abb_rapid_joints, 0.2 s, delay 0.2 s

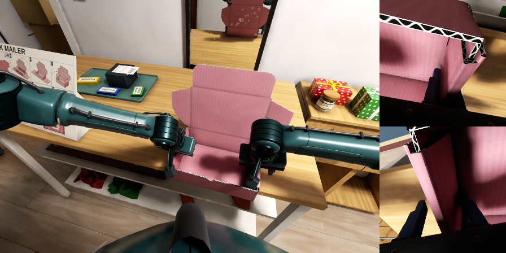R joints 66 47 -88 118 53 -95 88, 406 -213 833, 19 -25 -95, 29 94 -19, 54. L joints 88 22 -115 103 54 -57 80, 482 27 829, 42 -15 -90, 31 95 -2, 9. Torso joints 382. Base. Head 0 45. Camera 111 0 1313, 71 0 -71, 0 -100 0
T_ROB_R: MoveAbsJ [66.4,46.5,-88.1,118.3,53.4,-94.8,88.2], vmax, fine, tool0;
T_ROB_R: g_MoveTo 53.7;
T_ROB_L: MoveAbsJ [88.4,21.8,-114.7,103.2,53.8,-56.5,79.6], vmax, fine, tool0;
T_ROB_L: g_MoveTo 9.0;
Set_torso [382.2];
Set_base [0.0,0.0,0.0];
Set_head [0.1,44.9];

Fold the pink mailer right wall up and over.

T_ROB_R: MoveAbsJ [65.9,49.8,-88.3,120.6,51.6,-93.8,87.8], vmax, fine, tool0;
T_ROB_R: g_MoveTo 52.1;
T_ROB_L: MoveAbsJ [88.4,23.0,-115.1,103.4,53.7,-56.1,78.4], vmax, fine, tool0;
T_ROB_L: g_MoveTo 5.1;
Set_head [0.3,44.8];
